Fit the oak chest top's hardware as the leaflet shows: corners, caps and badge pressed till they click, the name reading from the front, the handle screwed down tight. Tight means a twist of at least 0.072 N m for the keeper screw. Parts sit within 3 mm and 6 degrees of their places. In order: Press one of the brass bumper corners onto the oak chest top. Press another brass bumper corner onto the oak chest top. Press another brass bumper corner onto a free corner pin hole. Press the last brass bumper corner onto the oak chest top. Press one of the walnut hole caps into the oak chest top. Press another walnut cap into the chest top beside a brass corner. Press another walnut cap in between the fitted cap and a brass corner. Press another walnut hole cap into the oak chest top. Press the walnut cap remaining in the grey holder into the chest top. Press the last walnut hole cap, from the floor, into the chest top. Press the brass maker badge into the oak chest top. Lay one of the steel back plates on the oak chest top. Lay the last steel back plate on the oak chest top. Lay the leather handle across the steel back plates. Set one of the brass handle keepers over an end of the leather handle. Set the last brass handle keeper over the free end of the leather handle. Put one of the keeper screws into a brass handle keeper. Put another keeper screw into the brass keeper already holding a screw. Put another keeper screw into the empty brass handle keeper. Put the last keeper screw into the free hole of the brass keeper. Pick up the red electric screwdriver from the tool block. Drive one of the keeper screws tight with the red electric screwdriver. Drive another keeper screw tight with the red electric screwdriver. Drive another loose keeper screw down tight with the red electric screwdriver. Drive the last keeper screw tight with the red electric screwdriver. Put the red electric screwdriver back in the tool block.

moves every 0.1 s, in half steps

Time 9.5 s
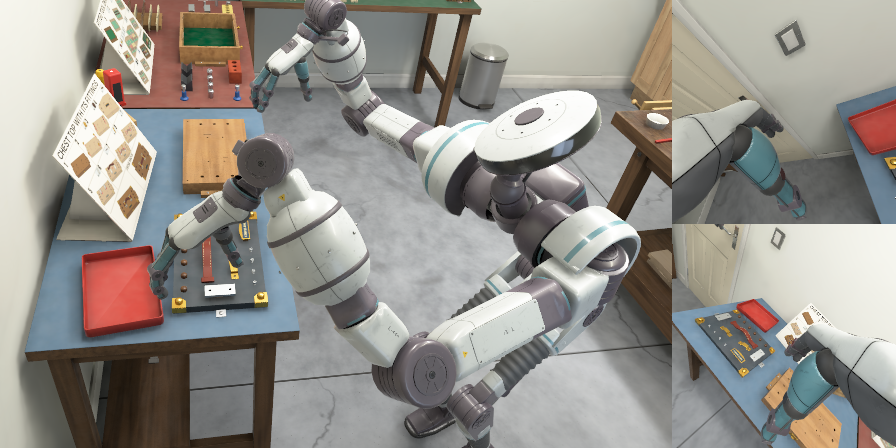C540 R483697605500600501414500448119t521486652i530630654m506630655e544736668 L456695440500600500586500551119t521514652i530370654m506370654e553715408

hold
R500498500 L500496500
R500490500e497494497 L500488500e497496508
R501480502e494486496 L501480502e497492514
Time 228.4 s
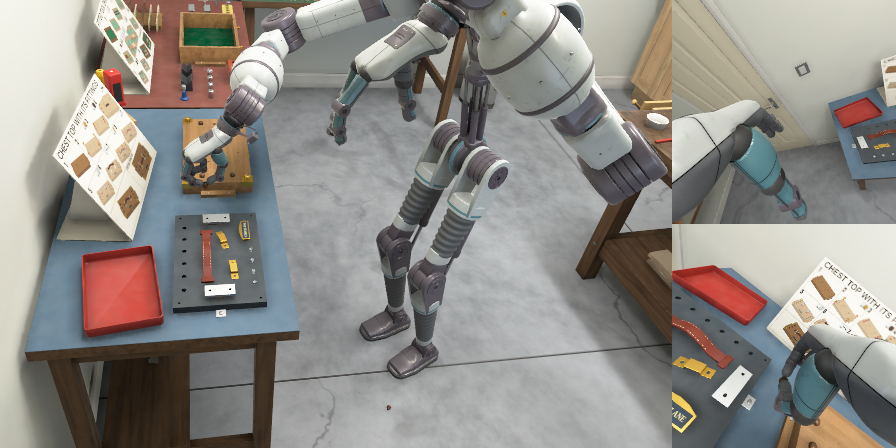C540 R431754585499600500405499470002t524541634i527570636m509556581e476692707 L525625463500600500586500551119t521514652i530370654m506370654e639640470

R501500591501508497500
R502502592502506499500
R499500591500506500500e518474579
R499500591500508500500e519470577
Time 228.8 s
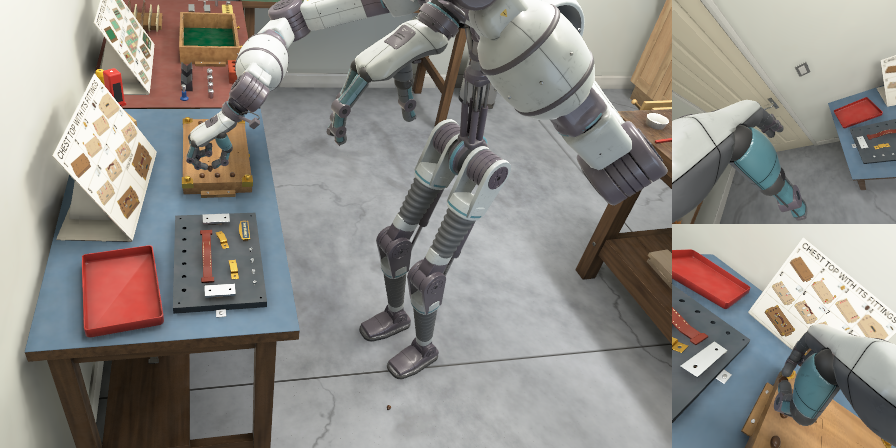C540 R432754604499600500403499474002t524541634i527570636m509556581e480688724 L525625463500600500586500551119t521514652i530370654m506370654e639640470

R499500591500508500500e521470576
R501502591501508497500e525470574
R501502591501508497500e526466572
R498498590500508500500e527462571
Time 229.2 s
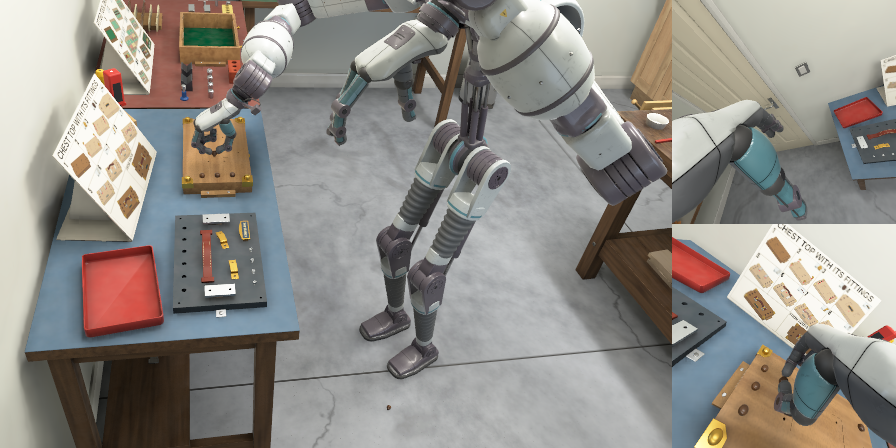C540 R432753624500600500402500480002t524541634i527570636m509556581e485681740 L525625463500600500586500551119t521514652i530370654m506370654e639640470

R502502592500508500500e531460569
R502502592502508499500
R499498591502508499500
R501502591499506498500
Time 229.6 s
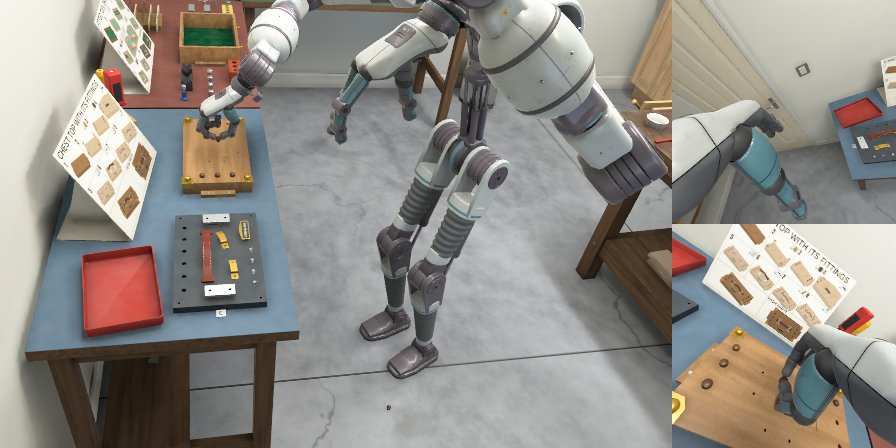C540 R432754643499600500401500486002t524541634i527570636m509556581e492673754 L525625463500600500586500551119t521514652i530370654m506370654e639640470

R501502591499508498500
R499500591500508500500
R501500591502508499500
R501500591502508499500
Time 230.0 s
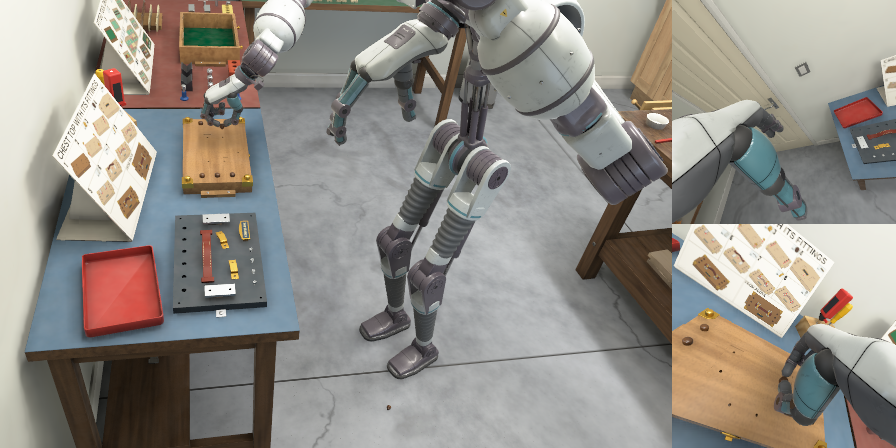C540 R432754663500600500400500491002t524541634i527570636m509556581e499662767 L525625463500600500586500551119t521514652i530370654m506370654e639640470

R500500589499508498500
R501502586499506498500
R501508575500506500500
R501518560500506500500
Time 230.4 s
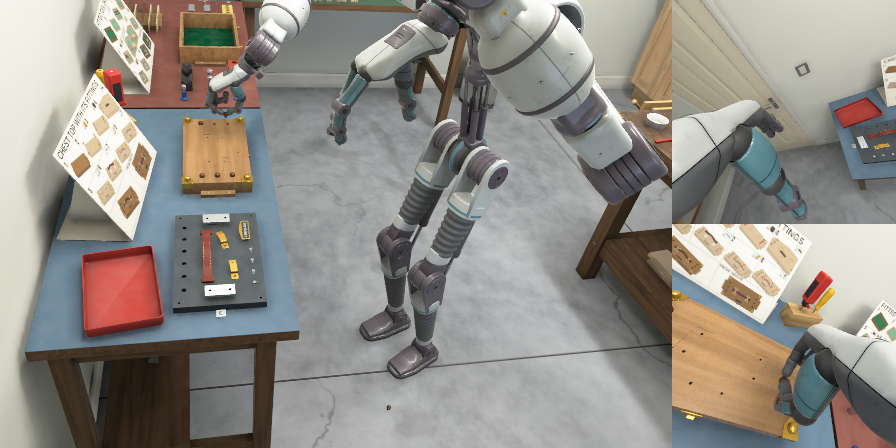C540 R433754680500600500400500496002t524541634i527570636m509556581e506651775 L525625463500600500586500551119t521514652i530370654m506370654e639640470

R499530544
R501540532
R500540522
R499532513
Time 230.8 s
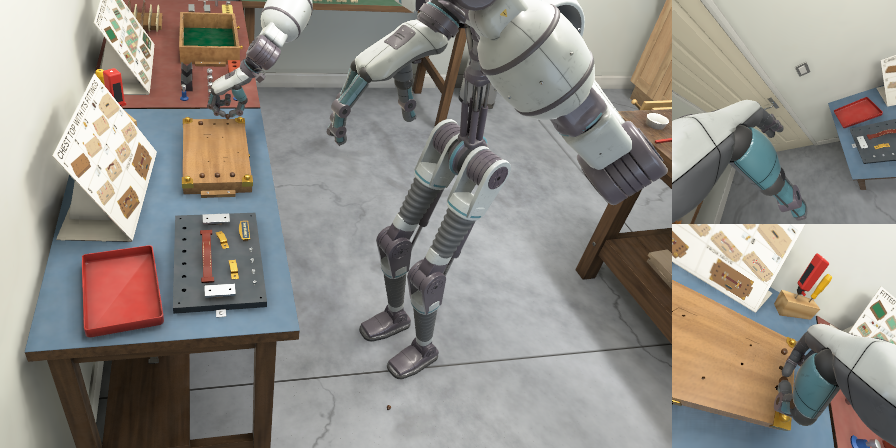C540 R433761688500600500400500498002t524541634i527570636m509556581e508650776 L525625463500600500586500551119t521514652i530370654m506370654e639640470

R500518504
hold
hold
R500502500
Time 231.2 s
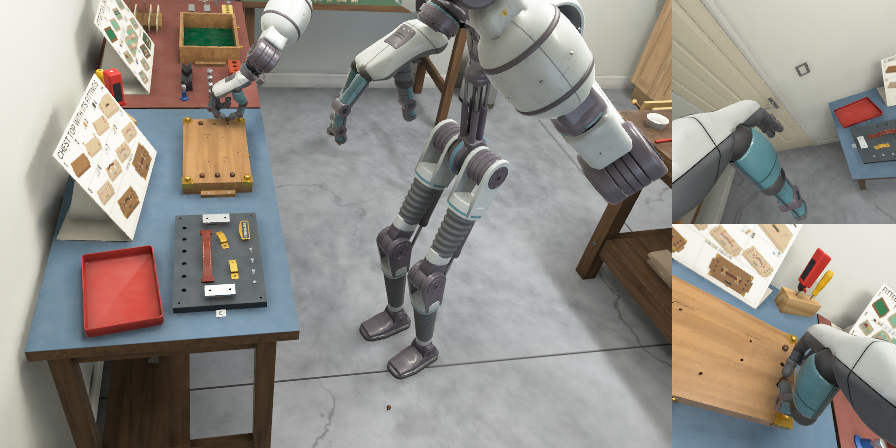C540 R433764689500600500400500498002t524541634i527570636m509556581e508651776 L525625463500600500586500551119t521514652i530370654m506370654e639640470

R500506500501500502500
R500510500
R500510500501500502500
R500510500
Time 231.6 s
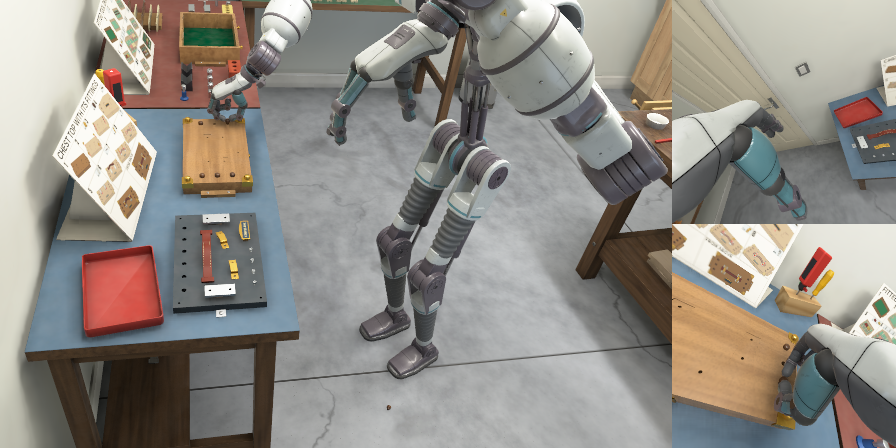C540 R432765689499600500400499498002t524541634i527570636m509556581e507652776 L525625463500600500586500551119t521514652i530370654m506370654e639640470

R500510500
R501510502
hold
R500502500
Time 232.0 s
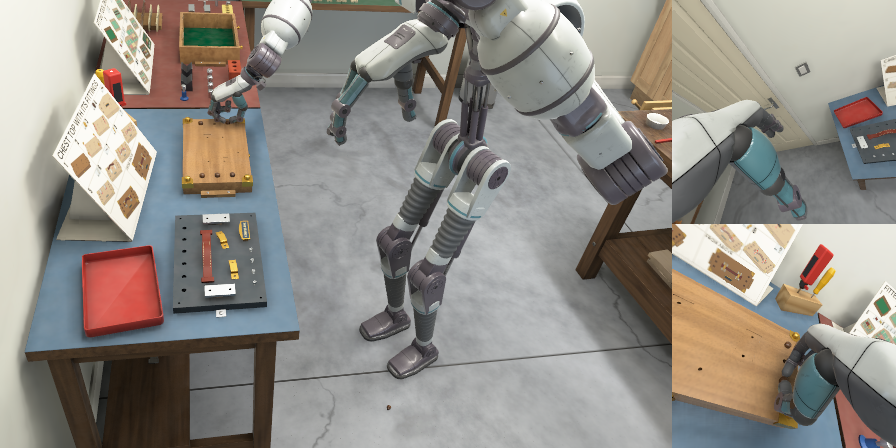C540 R433767689499600500400499498002t524541634i527570636m509556581e507653775 L525625463500600500586500551119t521514652i530370654m506370654e639640470

Rt500503499
Ri500496498m500499502
R500500500m500499503
R500504500t501505498i501495497m500500501
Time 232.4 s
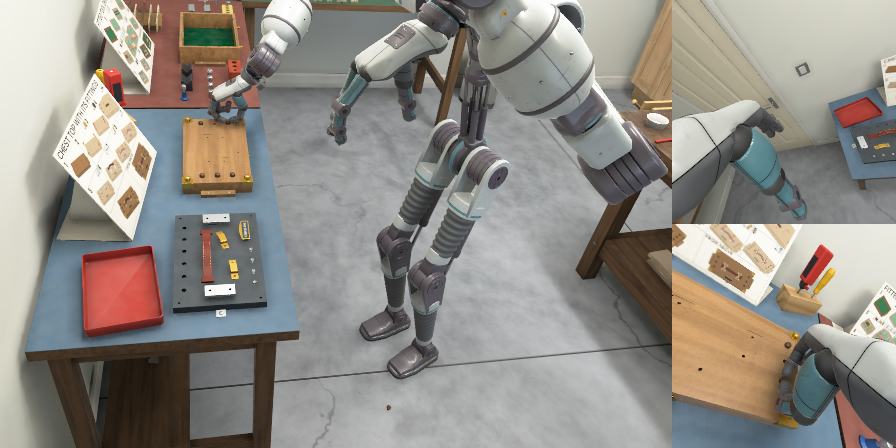C540 R432767689499600500400499498001t524541634i527570636m509555583e507653775 L525625463500600500586500551119t521514652i530370654m506370654e639640470

R500508500m500501498
R500510500t501506498i501494497
R500512500t501507498i501493497m500500497
R502512499t501508497i501492496
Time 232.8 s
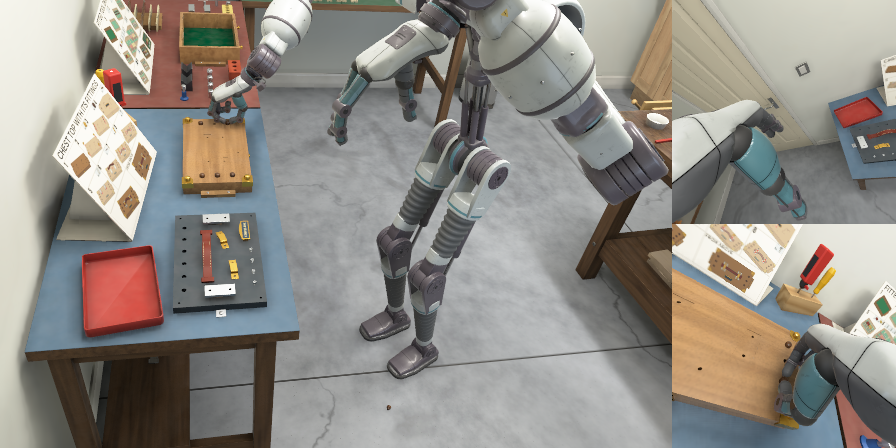C540 R432768689499600500400499498002t524540634i527570636m509556580e507654775 L526625463500600500586500551119t521514652i530370654m506370654e639640470

R502512499t501509497
Rt501510496i502490495
Rt501508497i501492496
R500508500t500503499i500497499
R502504499t500499500i500501500
R502492499
R500480500
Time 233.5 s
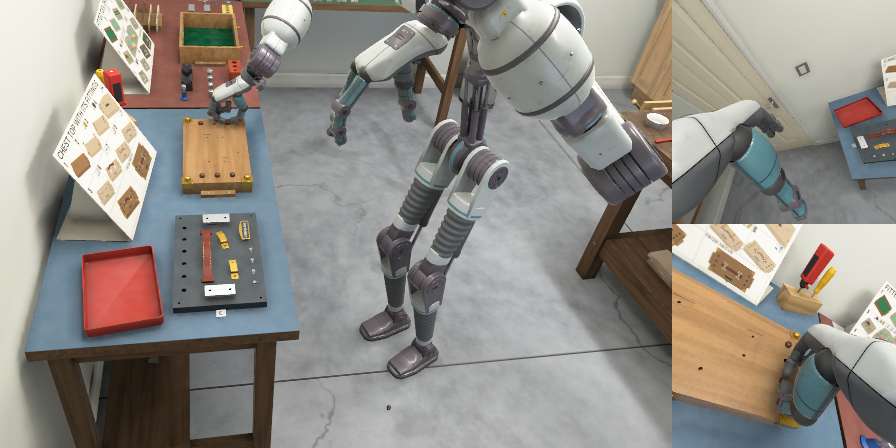C540 R433767689499600500400499498003t524540633i527571636m509555579e507653775 L525625463500600500586500551119t521514652i530370654m506370654e639640470

R500460500
R500444500t500497500i499505500m500499505
R502422499t500494500i499508500m500499508
R500404500t500491501i498511500m500498509
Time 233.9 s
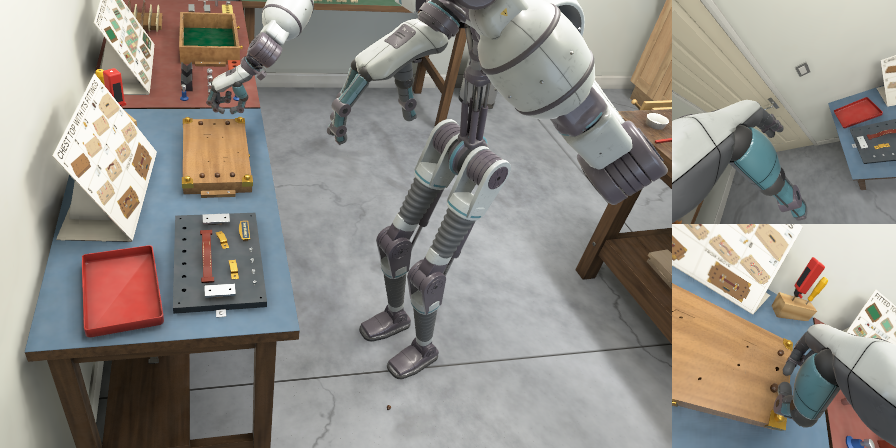C540 R433756689499600500400499498007t524537633i526575635m509554584e509647778 L525625463500600500586500551119t521514652i530370654m506370654e639640470

R500394500i499508500m500500507
R501394497t500497500m500500505
R504410479500492500500t501501499m500501504
R510432457500484500500t500502499
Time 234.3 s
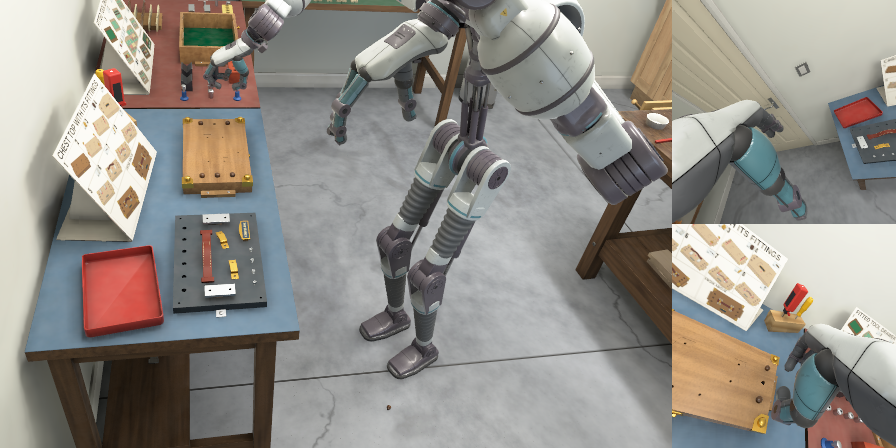C540 R433734687498600500400498496017t524531634i525583636m509554592e513637781 L525625463500600500586500551119t521514652i530370654m506370654e639640470

R517464428499474498500
R522488406499466498500
R524504397501462497500
R524504397500462500500e463554468
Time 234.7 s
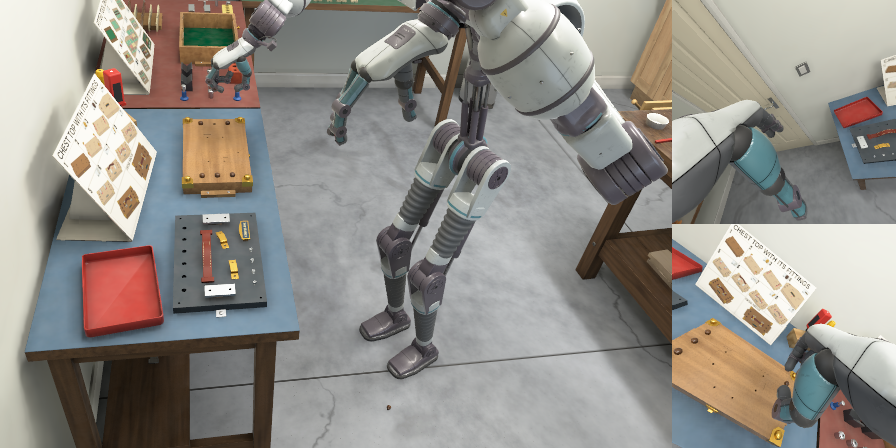C540 R438730669499600501404499473016t524533633i525583636m509554593e508644777 L525625463500600500586500551119t521514652i530370654m506370654e639640470

R526502396500462500500e459548465
R528500395498462501500
R528502395497462499500
R526502396499464498500
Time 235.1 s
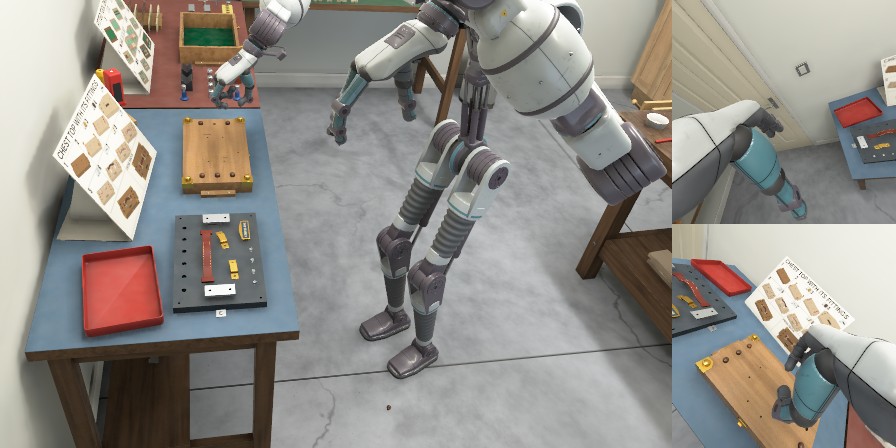C540 R443730647499600500415499448016t524533633i525583636m509554593e500655769 L525625463500600500586500551119t521514652i530370654m506370654e639640470

R526502396499464498500
R525502399499464498500
R522502408498466501500
R520504424498472501500
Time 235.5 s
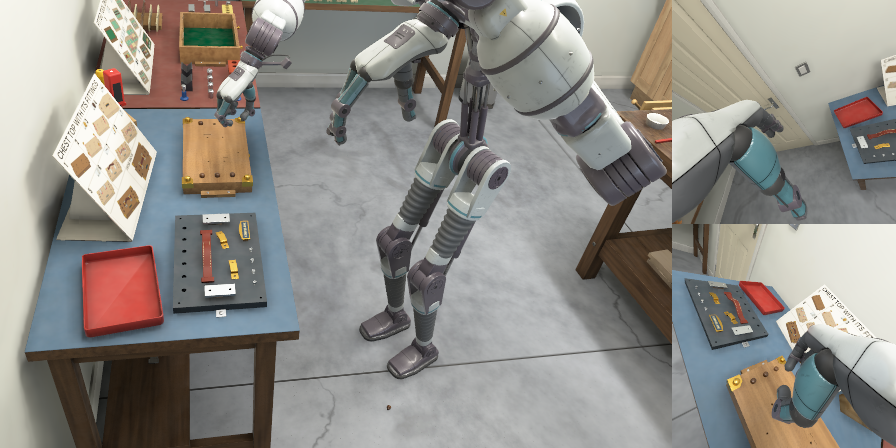C540 R448731628500600500429500429016t524533633i525583636m509554593e491666756 L525625463500600500586500551119t521514652i530370654m506370654e639640470

R514506446500484500500
R509506464
R505504481
R502502495497500499500
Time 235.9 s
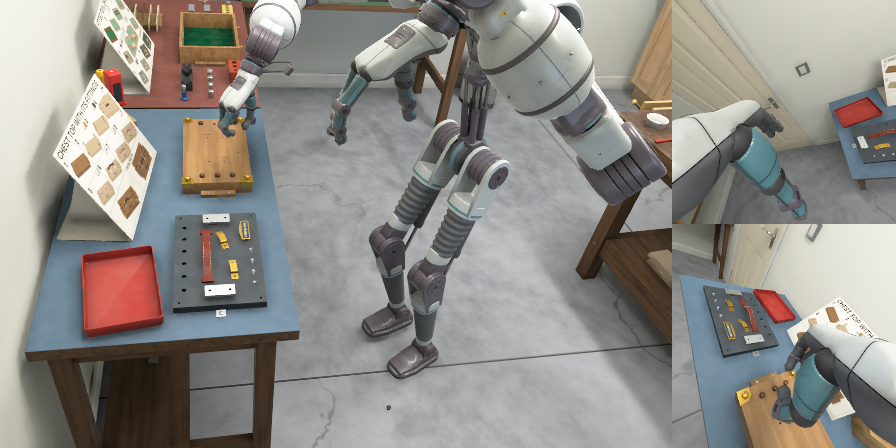C540 R451732617500600501437500423016t524533633i525583636m509554593e487671750 L525625463500600500586500551119t521514652i530370654m506370654e639640470

hold
hold
hold
B495502500
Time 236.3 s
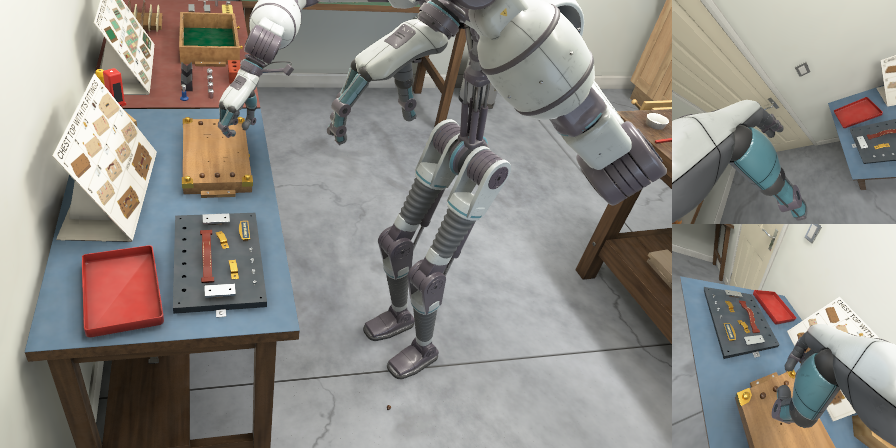C540 R451732617500600500437500423016t524533633i525583636m509554593e487671750 L525625463500600500586500551119t521514652i530370654m506370654e639640470

B486505500
R504498500 B475509500
B464512500
B455515500
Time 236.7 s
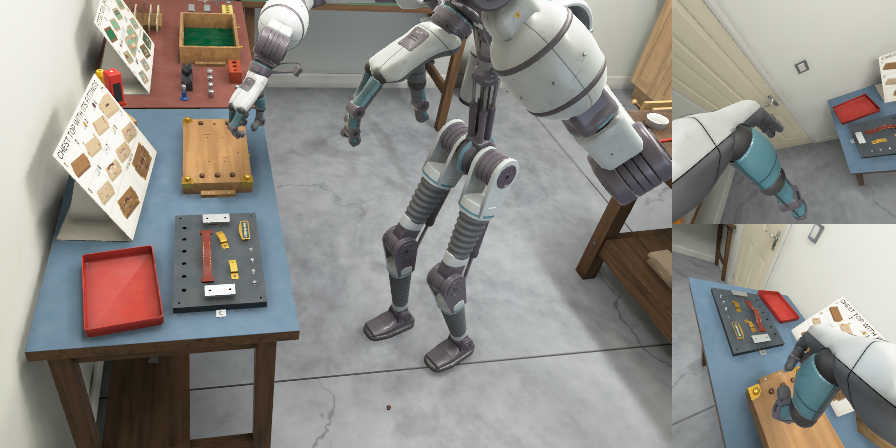C540 R459733619501600500437500423016t524533633i525583636m509554593e497671752 L533625465501600500586499551119t521514652i530370654m506370654e648640472

B448518500
B443520500
B439521499
B437522499
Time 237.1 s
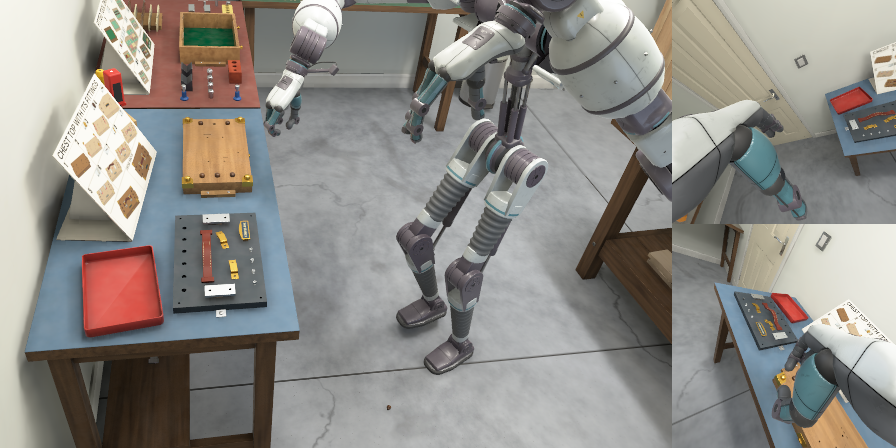C540 R485732624500600500437500423016t524533633i525583636m509554593e522671758 L559625470500600500586500551119t521514652i530370654m506370654e673640477

B436523500
B436522500
B439521500
B444519500
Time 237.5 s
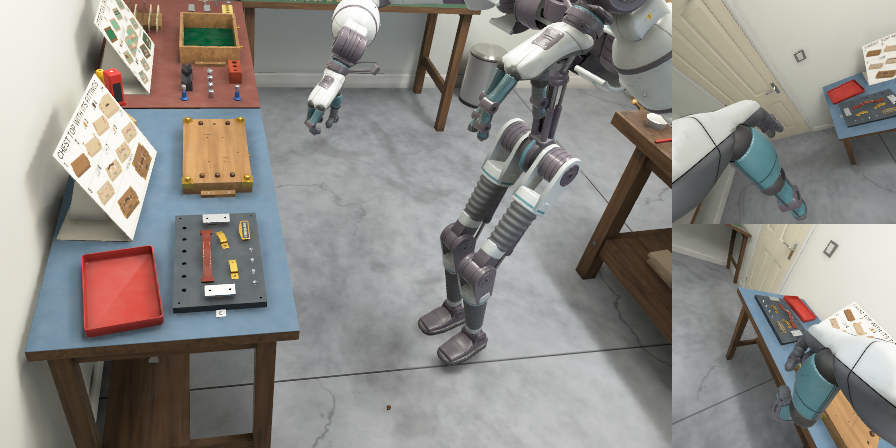C540 R514732630500600500437500423016t524533633i525583636m509554593e550671763 L588625476500600500586500551119t521514652i530370654m506370654e701640483

B451517500
B458515500
B467512500
B476508500
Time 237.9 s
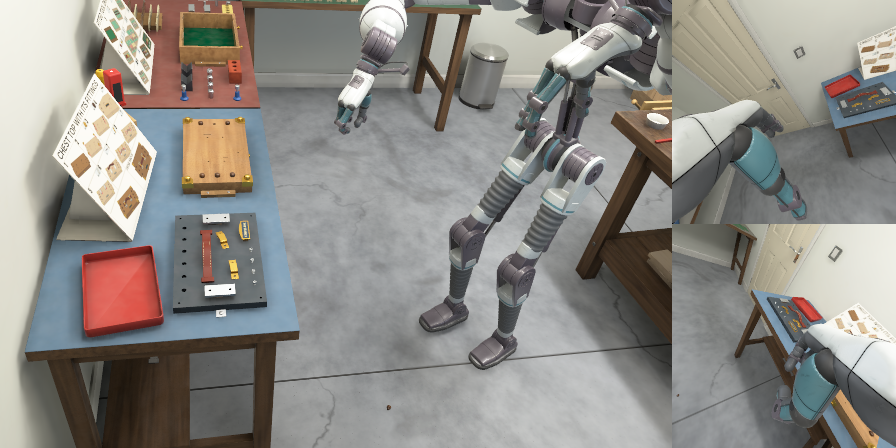C540 R533732634500600499437500423016t524533633i525583636m509554593e569671767 L607625480500600500586500551119t521514652i530370654m506370654e720640487

B487504500
hold
hold
hold
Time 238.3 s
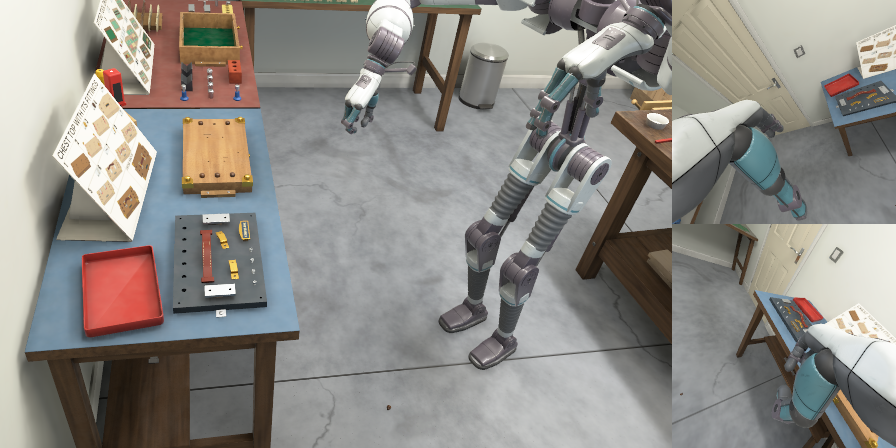C540 R536732635500600499437500423016t524533633i525583636m509554593e573671768 L610625481500600500586500551119t521514652i530370654m506370654e724640488

hold
hold
hold
hold
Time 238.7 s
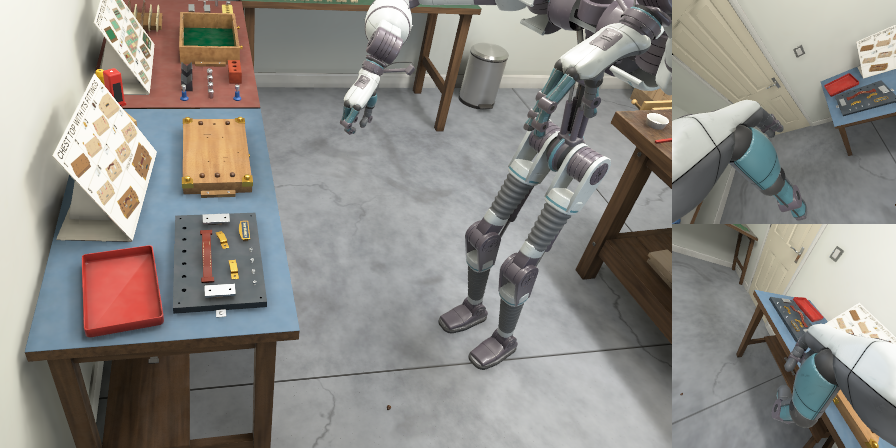C540 R536732635500600499437500423016t524533633i525583636m509554593e572671768 L610625481500600500586500551119t521514652i530370654m506370654e723640488

hold
hold
hold
hold
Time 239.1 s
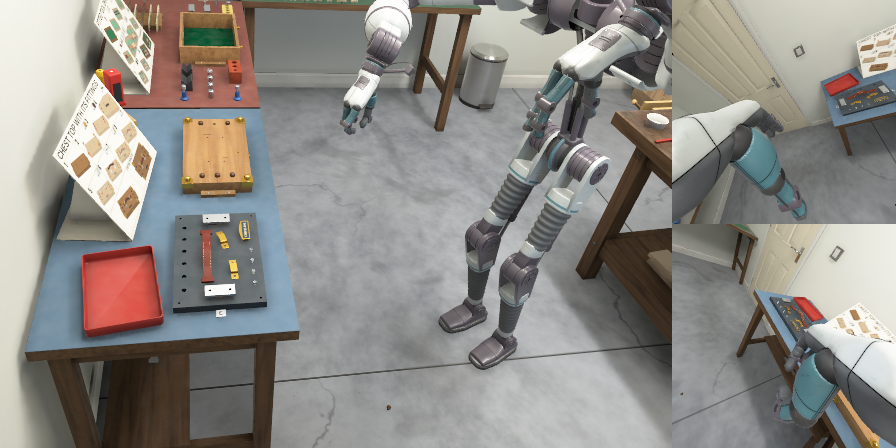C540 R535732635500600500437500423016t524533633i525583636m509554593e572671768 L610625481500600500586500551119t521514652i530370654m506370654e723640488

R503504501 L502506499
R503516501e500518500 L499516498e492518497
R503526501501500497500e500532500 L495526498501500497500e486532493
R501534502e496540500 L493534499e481542491
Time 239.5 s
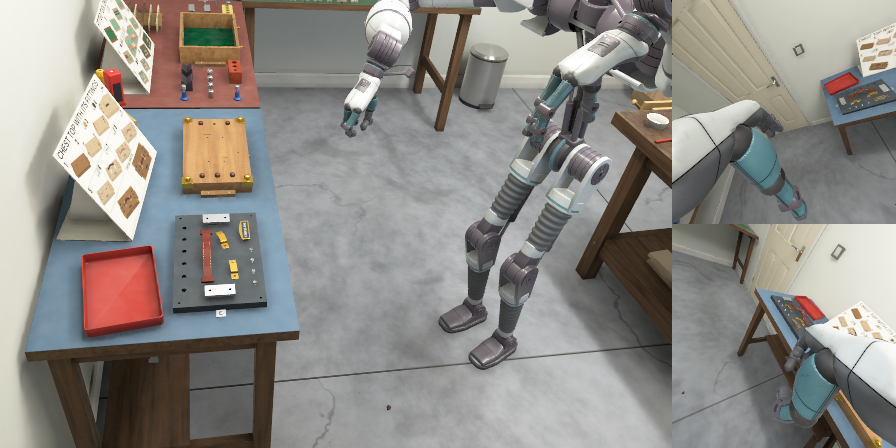C540 R537736635501600500437501423016t524533633i525583636m509554593e573674768 L610629481501600501586499551119t521514652i530370654m506370654e722644487

R497530499e494540502 L495530498e485544489
R501538502e494550500 L499538498e484552487
R501540502500500500500e494556502 L503540501e482558488
R501544502e496558500 L503544501502500499500e483562490
